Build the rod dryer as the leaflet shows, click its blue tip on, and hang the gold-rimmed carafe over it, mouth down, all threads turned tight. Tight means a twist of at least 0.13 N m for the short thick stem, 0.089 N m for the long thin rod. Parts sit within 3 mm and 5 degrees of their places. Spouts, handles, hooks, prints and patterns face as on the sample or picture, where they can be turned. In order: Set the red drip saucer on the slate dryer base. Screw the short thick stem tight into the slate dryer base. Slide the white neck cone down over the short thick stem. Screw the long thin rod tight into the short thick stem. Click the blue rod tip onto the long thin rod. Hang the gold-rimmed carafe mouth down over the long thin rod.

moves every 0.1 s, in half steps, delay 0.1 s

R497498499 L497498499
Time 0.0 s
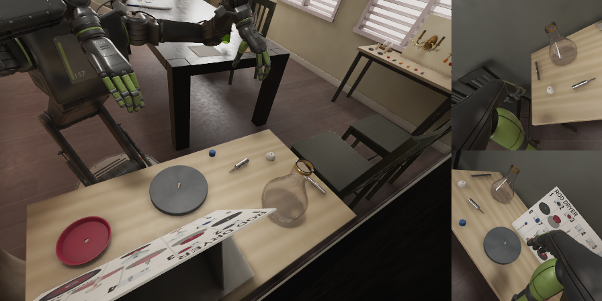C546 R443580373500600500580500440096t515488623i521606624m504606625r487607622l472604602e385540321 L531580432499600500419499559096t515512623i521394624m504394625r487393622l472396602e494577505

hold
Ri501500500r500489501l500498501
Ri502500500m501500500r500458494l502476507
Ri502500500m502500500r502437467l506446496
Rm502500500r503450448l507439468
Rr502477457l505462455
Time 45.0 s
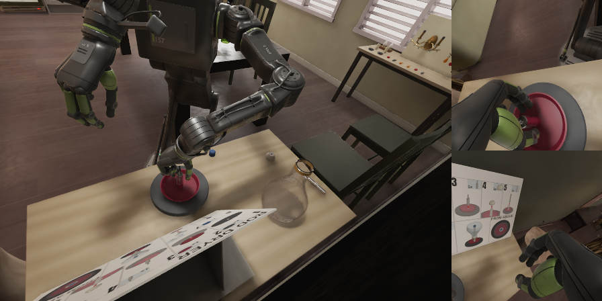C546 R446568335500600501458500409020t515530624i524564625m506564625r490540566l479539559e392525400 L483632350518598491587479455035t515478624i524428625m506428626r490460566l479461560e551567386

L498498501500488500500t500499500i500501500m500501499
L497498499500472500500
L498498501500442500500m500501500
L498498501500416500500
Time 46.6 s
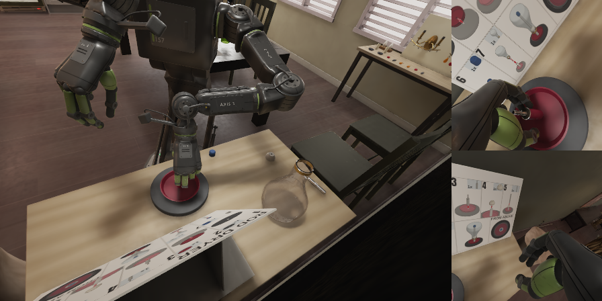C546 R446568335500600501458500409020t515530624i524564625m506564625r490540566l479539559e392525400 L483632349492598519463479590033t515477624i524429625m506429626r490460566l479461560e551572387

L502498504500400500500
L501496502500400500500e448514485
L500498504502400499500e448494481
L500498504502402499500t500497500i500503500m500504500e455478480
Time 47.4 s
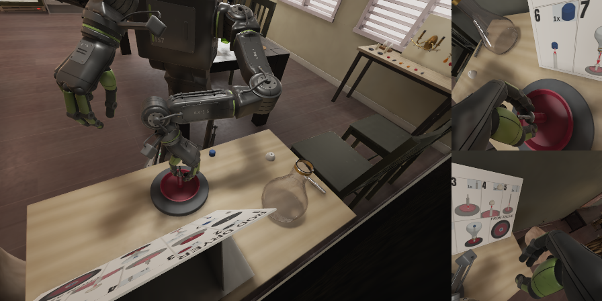C546 R446568335500600501458500409020t515530624i524564625m506564625r490540566l479539559e392525400 L483632349479598501402479504015t514469625i524438626m506441626r490460566l479461560e536572382

Lt502493497i499504498m500503498r500500499l500500499
Lt502486495i499508497m500506497r500500497l501500497
L501498502500502500500t503481494i498510497m500508497
Lr500500497l501499497
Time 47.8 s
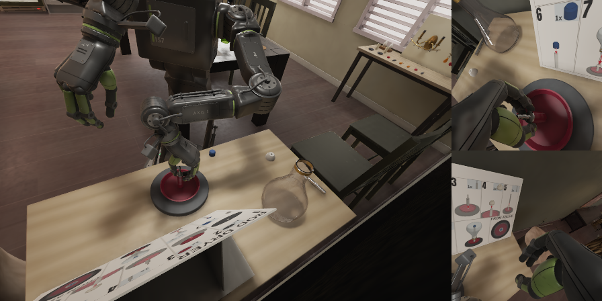C546 R446568335500600501458500409020t515530624i524564625m506564625r490540566l479539559e392525400 L483632349479598501402479504010t514467623i524438625m506446623r490460564l479461557e536572382

Lt503482494i498511497m500504498r500500497l501500497
Li498512496r500500497l501500498
Lt504482494i498513496m500502499r500500497l500500498
Lt504481494i498513496r500500497l500500498
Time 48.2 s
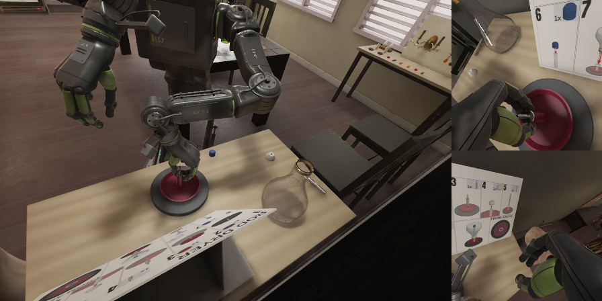C546 R446568335500600501458500409020t515530624i524564625m506564625r490540566l479539559e392525400 L483632349479598501402479505007t514466624i524438625m506450621r490460560l479461555e536572382

L501498502500504500500l500500498
L501498502500536500500i498513496r500499497l500499498
L502498499500574500500t504483494i498512496
L500500500500596500500t504486495m500500501e539476505
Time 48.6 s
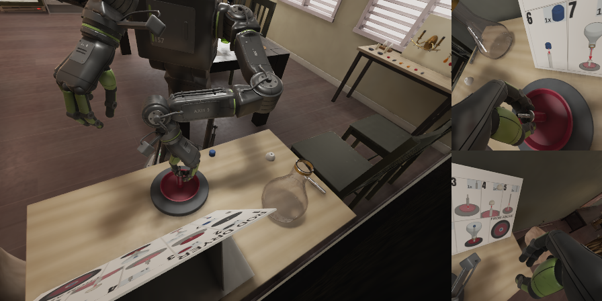C546 R446568335500600501458500409020t515530624i524564625m506564625r490540566l479539559e392525400 L483632349481598507407479531006t514465624i524437626m506450621r491459557l479460552e539570382

L498500501500602500500t504488496i498512496m500499501r499499499l500499499
L496500502501604502500t503489497i498511497
L494500502501604502500t502490497m500498501r499499499l500499499e550478515
L491500504501604502500t502491497r500498499
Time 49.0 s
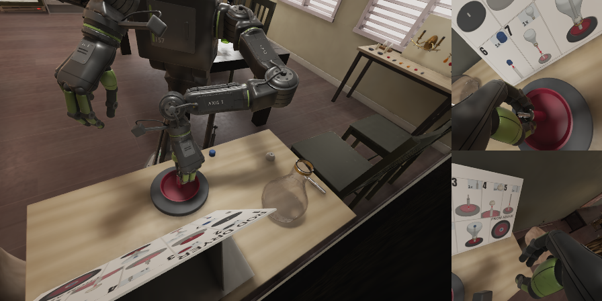C546 R447568335500600501458500409020t515530624i524564625m506564625r490540566l479539559e392525400 L484632349491598518454480587007t515464624i524436626m506449622r490458556l478459551e549565384

L490500507501604502500t502492498i499512497
L489500509501604502500t503493498e540482518
L488500512503604501500
L488500514503602501500t503494498
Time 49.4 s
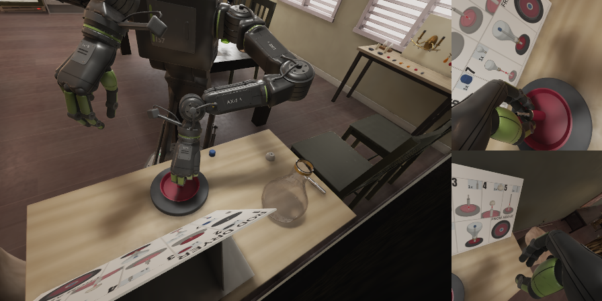C546 R447568335500600501458500409020t515530624i524564625m506564625r490540566l479539559e392525400 L483632349507598520528479594007t514464624i525435627m506448622r490457556l478458551e558561388

L493500509501600502500t503495499i498511497e517486508
L494500511501598502500m500499501e502482499
L496500511503592501500
L498500510502590499500t503496499i498510497
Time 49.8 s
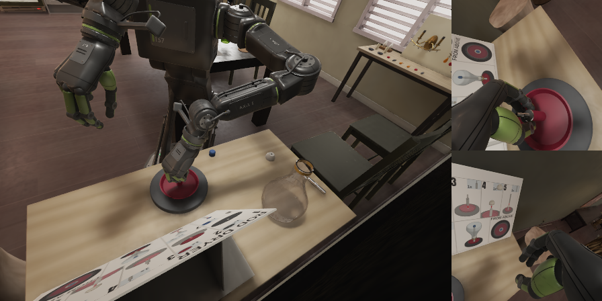C546 R446568335500600501458500409020t515530624i524564625m506564625r490540566l479539559e392525400 L483632348518598510583480552008t514464624i524435627m506448623r490457556l478458551e559558389

L498500512502590499500m500499500
L499500513502592499500t503497499i499510497r500500501l500500501
L501500513502596499500m500498500r500501501
L502500510502600499500i499510497m500499500e456516480
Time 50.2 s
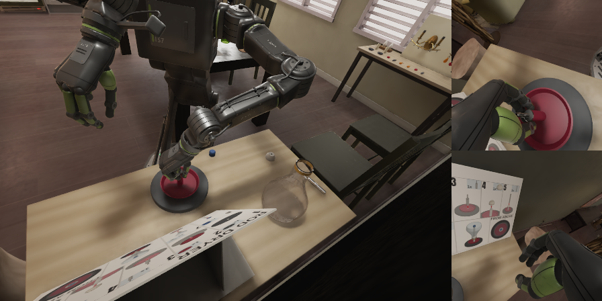C546 R446568335500600501458500409020t515530624i524564625m506564625r490540566l479539559e392525400 L482632349521598496597479488009t514465624i524435626m506447623r490457556l478458551e555561387

L504500509502604499500t503495498i498513496m500501499e448510476
L506500508502604499500t504492498i498515496m500503499r500499500e444508476
L508500508501604497500t504490497i498516495r500499499
L509498505501604497500t504488496i497516495m500503499
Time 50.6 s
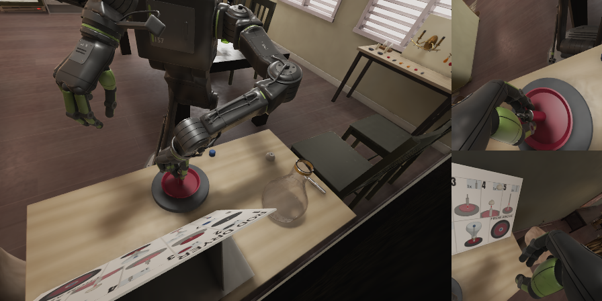C546 R446568335500600501458500409020t515530624i524564625m506564625r490540566l479539559e392525400 L482632350512598483561479424008t514465624i525436626m506448622r490457557l478458552e545563382

L510498502501604497500i497514496l500500499
L512498502501602497500t504490497i498513496m500501499e448492485
L511498500498602496500t504491497e450480485
L512498497498602496500t504492498i498513496m500501500e458478488
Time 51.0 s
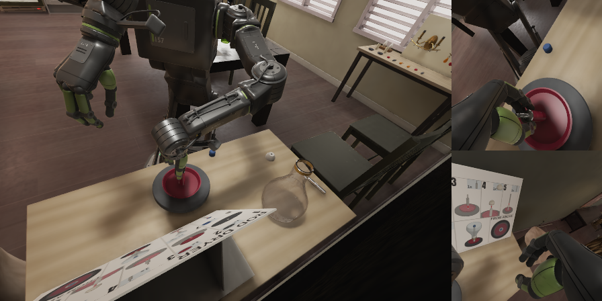C546 R446568335500600500458500409020t515530624i524564625m506564625r490540566l479539559e392525400 L482632350497598479491479403008t514465624i524436626m506449622r490457556l478458551e535561379

L509498496499602498500e468484492
L507498495499594498500e479488496
L506498493499556498500t504492498i499512496e488492498
L503498497499520498500t504492498m500499500
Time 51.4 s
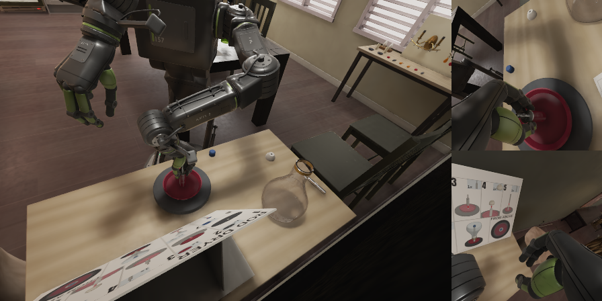C546 R446568335500600500458500409020t515530624i524564625m506564625r490540566l479539559e392525400 L483632350486598485436479426008t515465624i524436626m506449622r490457556l478458551e530558378

Lt503493498i499511497
hold
Lt502495499i499508498
L504498494498496501500t501499500i500502499
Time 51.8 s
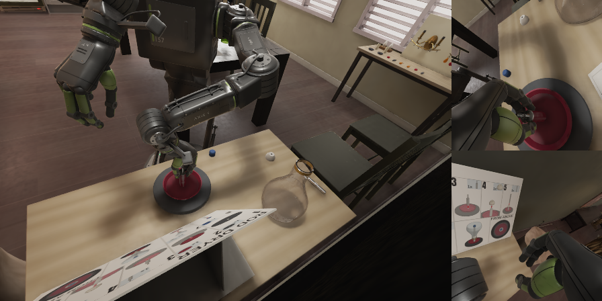C546 R446568335500600501458500409020t515530624i524564625m506564625r490540566l479539559e392525400 L483632350486598485434480428008t514466624i524436626m506448622r490457556l478458551e530558378

L507498495498492501500t500502500i500499500m500499500
L507498495499484498500t501504500i500497500m500497500
L505498496499470498500t501505500i500495500m500493501
L503498497499436498500t501507500i499493499m501484502r500501502l500501501
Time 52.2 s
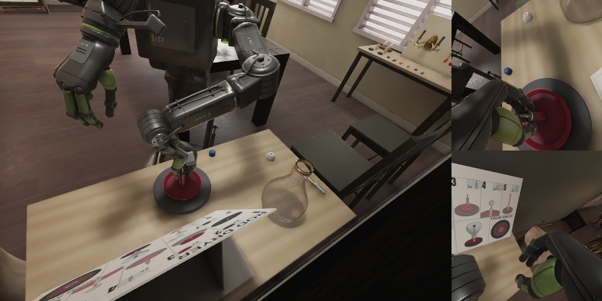C546 R446568335500600500458500409020t515530624i524564625m506564625r490540566l479539559e392525400 L483632350487598484443479421015t515469624i525433626m506446622r490457556l478458551e531559378

L503498501500406500500i499496499m501482503r500502506l501502505e519512505
L502498504500394500500i499501500m501483503r500502504l501501504
L495496504500392500500i500503500m500495501r500502506l501501506
L493498505500392500500m500502500r500501505e539508509
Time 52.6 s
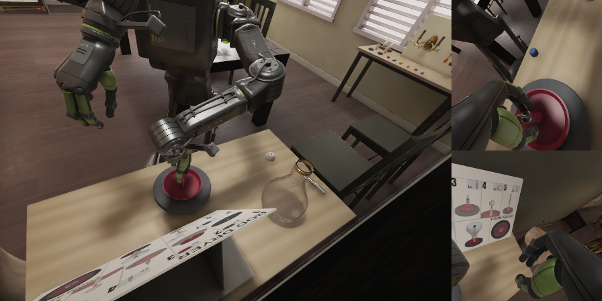C546 R447568335500600501458500409020t515530624i524564625m506564625r490540566l479539559e392525400 L484632349502598479511479403030t515474624i524431626m507427625r490459561l478460555e537561380

L493496503500392500500m500504500l501501504e544500511
L494494501501392502500m500503500l500500502e550500515
L494496501501394502500r500500501l500500501
L496498502500394500500
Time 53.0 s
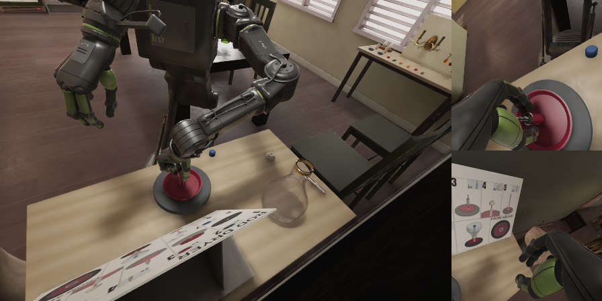C546 R446568335500600500458500409020t515530624i524564625m506564625r490540566l479539559e392525400 L483632349517598487577479440028t515475624i524432625m507432625r490460565l479461559e548561383

L497498499500394500500e545486518
L497498499500398500500
L497498499500402500500
L497498499501406502500
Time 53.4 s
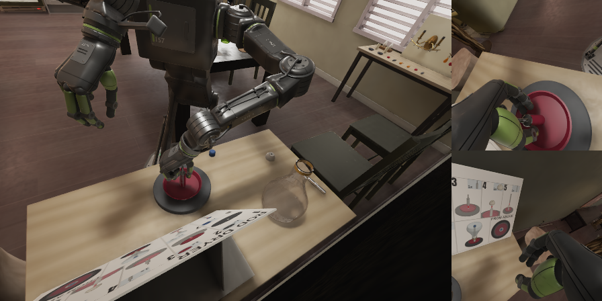C546 R446568335500600501458500409020t515530624i524564625m506564625r490540566l479539559e392525400 L483632349521598502597478510028t515475624i524432625m507432625r490460566l478461559e557558387

L497498499501410502500
L500498500500412500500
L500498500500412500500
L500498500500410500500
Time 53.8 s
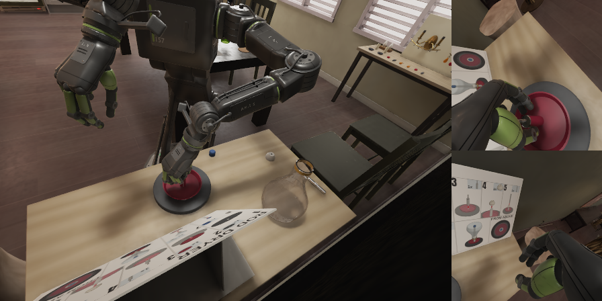C546 R446568335500600501458500409020t515530624i524564625m506564625r490540566l479539559e392525400 L483633349515598514570479568028t515475624i524432625m507432625r490460566l478461559e559556389

L501496497502402499500
L502498499502396499500
L502498499499394498500e466510482
L503498501499392498500
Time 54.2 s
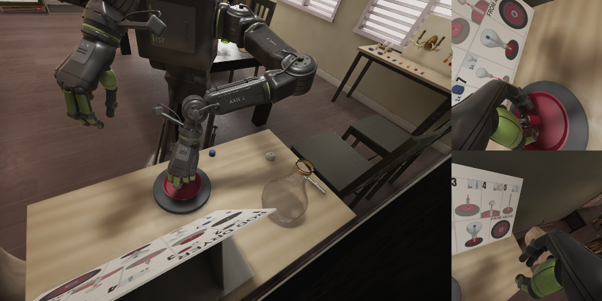C546 R446568335500600501458500409020t515530624i524564625m506564625r490540566l479539559e392525400 L483632349501598521505479598028t515475624i524432625m507432625r490460566l478461559e555558386

L503498501499392498500
L503498503500392500500e448520481
L503498503500392500500
L503498503502392499500e450516485
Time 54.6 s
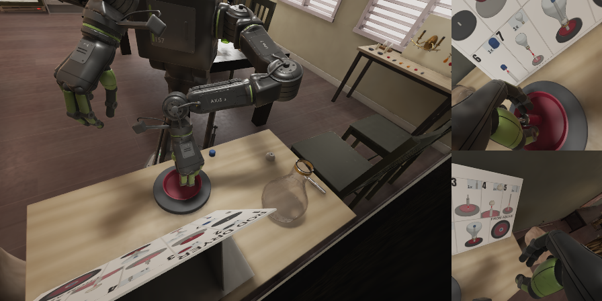C546 R446568335500600500458500409020t515530624i524564625m506564625r490540566l479539559e392525400 L484632348485598515433479571028t515475624i524432625m507432625r490460566l478461559e545562382

L502498506502394499500
L501496506499400498500t500495500i500506500m500505500
L501498506499426498500t500498500i500502500m500501500
L500498504500458500500t501492498i499504499m500503499r500500499l500500499
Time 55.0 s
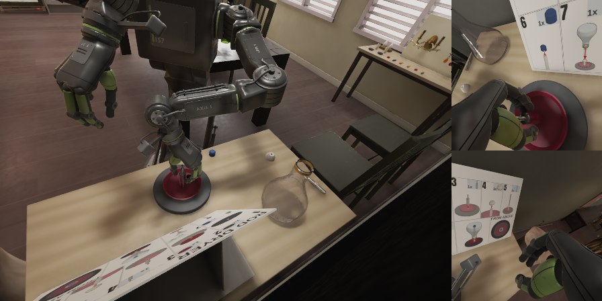C546 R446568335500600501458500409020t515530624i524564625m506564625r490540566l479539559e392525400 L484632349480598503403479511022t515472624i524435626m507434625r490460566l478461559e537567381

L499498503500484500500t500496500i500506500m500505500r500500501l501500500
Li500504500m500504500
L498498501500502500500i500504500m500499500r500500501l500500501
L498498501t500498499m500502499
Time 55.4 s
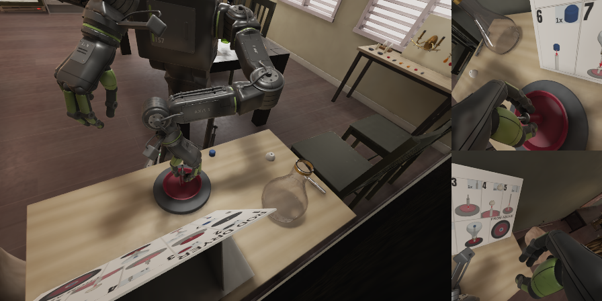C546 R446568335500600500458500409020t515530624i524564625m506564625r490540566l479539559e392525400 L484632349479598501402479504016t515469624i524439626m507436625r490460566l479461559e536567380

Lt501490497i499506498m499506498r500500498l500500498
Lt501487496i499507498m499508498r500500497
L499498503500508500500l501500497
L499498503500542500500i499507498m500507498r500500497l501499497
L498498501500580500500t501488496m500508497r500500497e528478503
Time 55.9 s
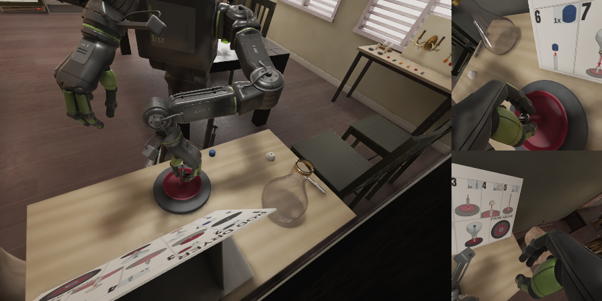C546 R446568335500600501458500409020t515530624i524564625m506564625r490540566l479539559e392525400 L484632349480598503403479511013t516467624i524441625m506437625r490460564l479461557e537566381

L498498501500600500500t500487496i499507498r500500497l500500498
L497498499498604501500i499506498r500500497l500500498
L496498500501602502500l500500498e547476513
L496498500500602500500r500499497l500499498
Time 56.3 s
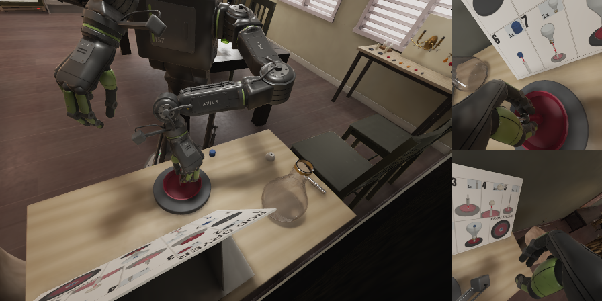C546 R446568335500600500458500409020t515530624i524564625m506564625r490540566l479539559e392525400 L484632349486598516435479573012t516467624i524442625m506438625r491460560l479460554e546561383

L496498500500602500500t499486495l500499498
L496498500500602500500e545486520
L494498502499602503500t500483494i499506498m500508497r499499499l500499499
L494498502499602503500t500481494i498507498r499499499l500499499e533484516
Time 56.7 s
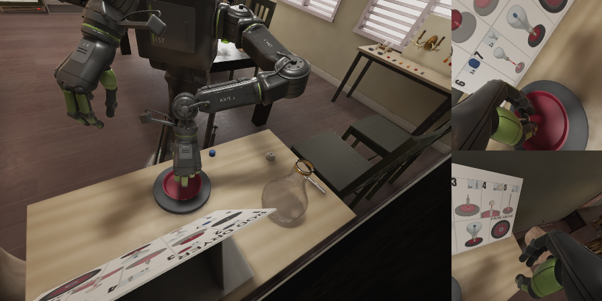C546 R446568335500600500458500409020t515530624i524564625m506564625r490540566l479539559e392525400 L483632349500598521494479598012t516467624i524443625m506438625r491459558l479459552e553559386

L494498502500602500500t500480493m500509497
L494496502500598500500r500499499e508482503
L494498502499592503500i499507497
L494496502499588503500
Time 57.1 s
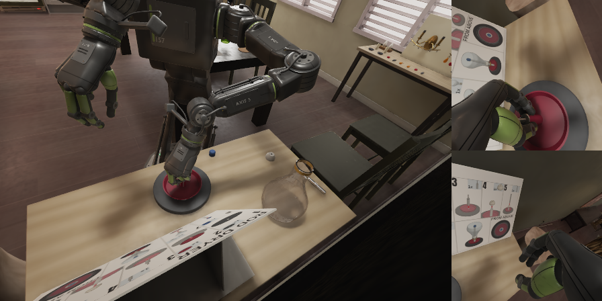C546 R446568335500600501458500409020t515530624i524564625m506564625r490540566l479539559e392526400 L483632349515598515569479569012t516468624i523443625m506439625r490458556l478458551e559555388

L496496502500586500500
L494496501500586500500e480508489
L494496502500588500500
L494496502501594502500t497480493i499506498r500499499
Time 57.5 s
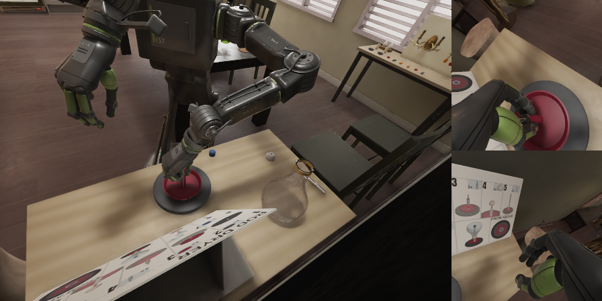C546 R447568335500600500458500409020t515530624i524564625m506564625r490540566l479539559e392525400 L484633350521598502597478514011t518468624i524443625m506440625r490458556l478458551e556557387

L494496502501600502500
L496496502500604500500e449516478
L496496502500604500500
L496496502500604500500t495480492m500508496
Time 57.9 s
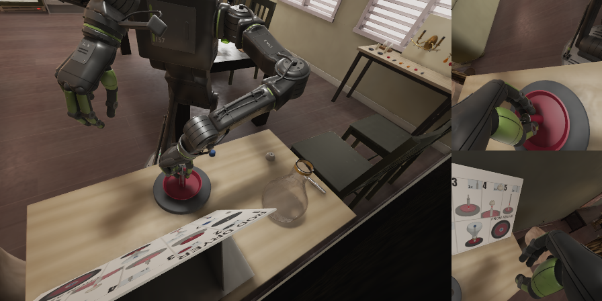C546 R447568335500600500458500409020t515530624i524564625m506564625r490540566l479539559e392525400 L484633350517598487581479445011t518467624i524443625m506439625r490457556l478458551e548561383

L496496502500604500500e441502480
L496496502502604499500
L496496502502604499500
L496496502500604500500t495482493m499511495e451490486
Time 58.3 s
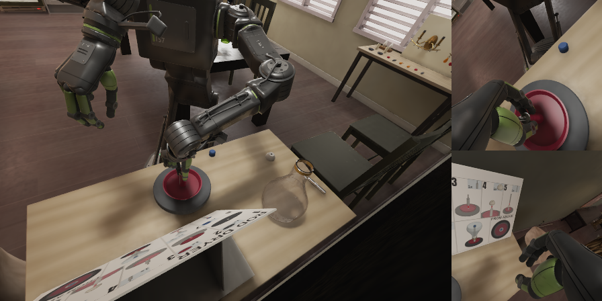C546 R446568335500600501458500409020t515530624i524564625m506564625r490540566l479539559e392525400 L485633349504598480519479404011t517466624i524442625m507438625r490457556l478458551e537561380

L497496503499604498500e458476490
L497496503499604498500
L497496503499594498500e476484495
L495496504500558500500
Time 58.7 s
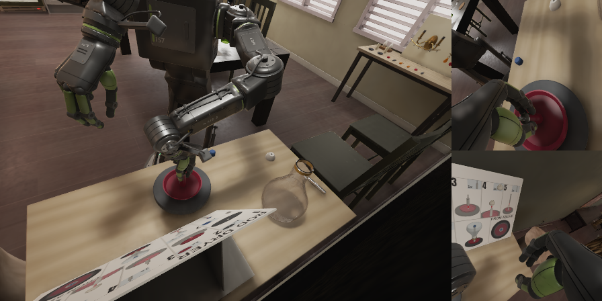C546 R446568335500600501458500409020t515530624i524564625m506564625r490540566l479539559e392525400 L485633349488598482448479417011t515466624i524442625m506437625r490457556l478458551e531557378

hold
hold
hold
L499498503
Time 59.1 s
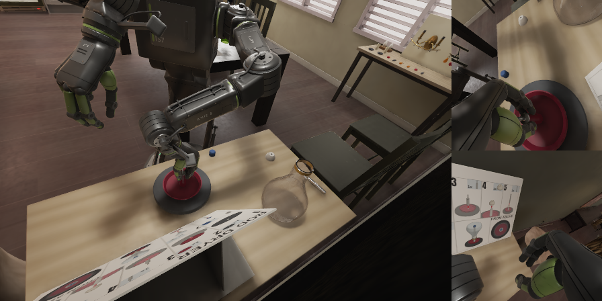C546 R446568335500600501458500409020t515530624i524564625m506564625r490540566l479539559e392525400 L485633349485598485435479427011t515466624i524443625m506437625r490457556l478458551e531556378

hold
hold
Lt500482493
Lt500485495i498505498m500509496
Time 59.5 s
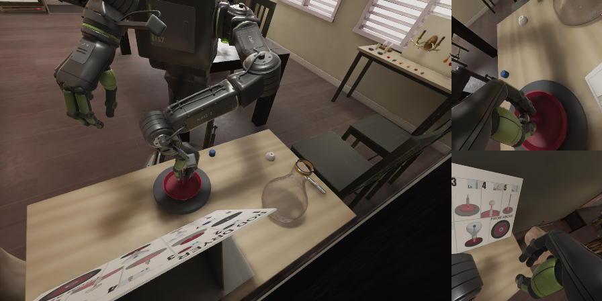C546 R446568335500600501458500409020t515530624i524564625m506564625r490540566l479539559e392525400 L485633349486598485435479427011t514467624i524443625m506437625r490457556l478458551e531556378

L496496506t500494499i499502500m500504499
L494496507500496500500t500501500i500499500m500499500
L492496508500488500500t500503500i501497500m500497500
L492496508500476500500t499504500i500495500m500495500
L492496508500446500500t500506500i500490500m500493500r500501502l500501501
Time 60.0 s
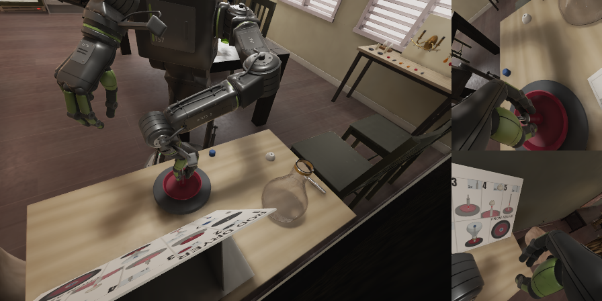C546 R446568335500600501458500409020t515530624i524564625m506564625r490540566l479539559e392525400 L484632349487598484442479421018t514470624i525439625m506434625r490457556l478458551e531557378

L493498505500412500500i500490499m500497500r500502506l501502505e512512503
L496498502500396500500t501503500i499493499r500501504l500502504e521510504
L496498502500394500500i499499500r500501506l501502504
L495498504500394500500r500501505l501502503
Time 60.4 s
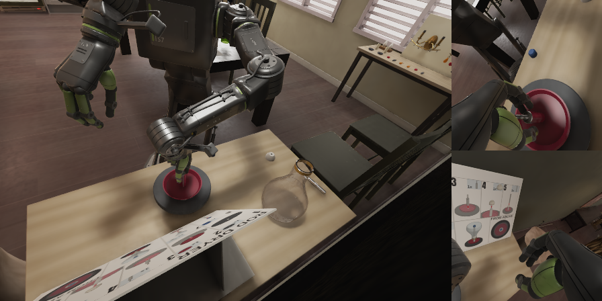C546 R446568335500600501458500409020t515530624i524564625m506564625r490540566l479539559e392525400 L483633349501598479507479402029t514474624i524430625m506431625r490459561l478461555e536559379

L496496502500394500500i500502501r500501505e544502511
L496496502500394500500r500500502l500500502
L496496500500392500500r500500501
L496498500500392500500e552490519
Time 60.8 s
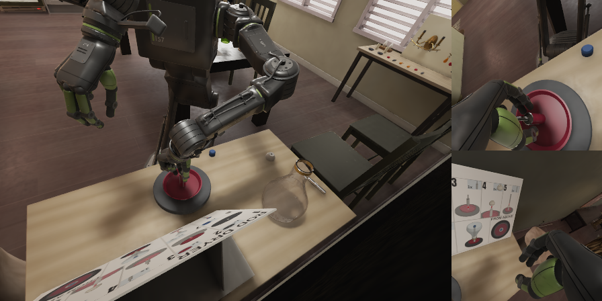C546 R446568335500600501458500409020t515530624i524564625m506564625r490540566l479539559e392525400 L483632349516598487575479437028t514475624i524432626m506431625r490460565l479462558e547560383

L497498499500394500500l500499501
L497498499500400500500
L497498499500404500500
L497496499500408500500e522470510
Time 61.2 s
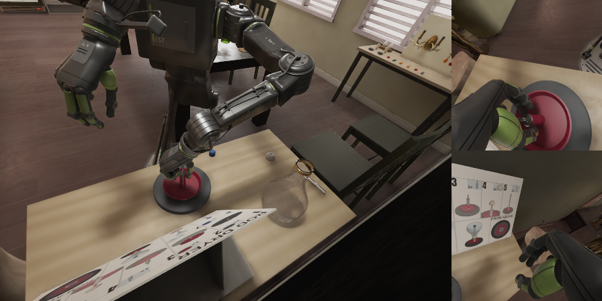C546 R446568335500600501458500409020t515530624i524564625m506564625r490540566l479539559e392525400 L483632349521598501597479506028t514475624i524432626m506431625r490460566l479461559e556556387

L500498500501414502500
L500498500500416500500
Re502500499 L500498500500416500500e503498501
L500496500500414500500
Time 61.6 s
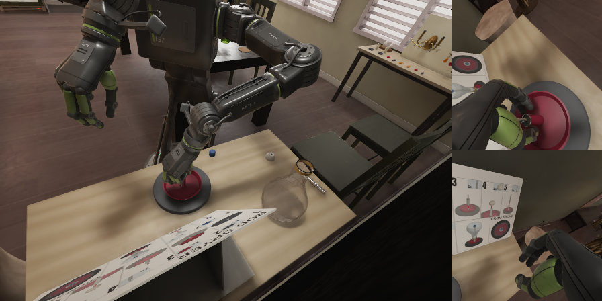C546 R446568335500600501458500409020t515530624i524564625m506564625r490540566l479539559e392525400 L483632349516598513575479563028t514475624i524432626m506431625r490460566l479461559e558551388

L502498499500410500500
L502498499500404500500
L502498499500398500500e472512486
L502498499500394500500
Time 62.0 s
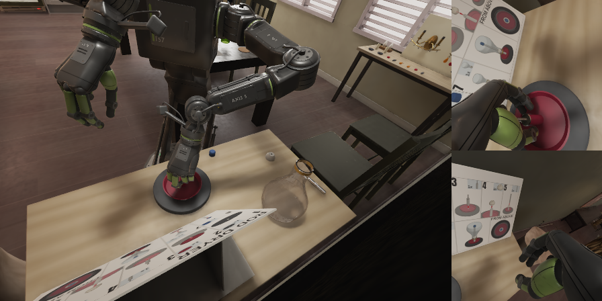C546 R446568335500600501458500409020t515530624i524564625m506564625r490540566l479539559e392524400 L484632349503598521517479596028t514475624i524432626m506431625r490460566l479461559e555554386

L503498501500392500500e454512479
L503500503501392497500
L502498504501392497500
L502496506500392500500e449516483
